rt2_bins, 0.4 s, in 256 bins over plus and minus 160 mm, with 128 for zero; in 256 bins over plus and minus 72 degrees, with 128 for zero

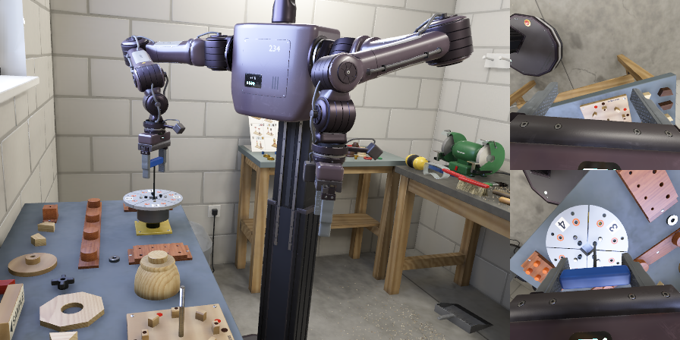R 312 -261 198, 0 0 -100, 95 30 0, 79. L 439 380 253, 0 0 -100, 84 54 1, 110. Base. Camera 1192 745 552, -79 -56 -25, -59 80 7

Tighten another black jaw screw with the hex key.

0 128 128 128 128 128 87 94 128 128 128 128 128 128 0 128 128 128
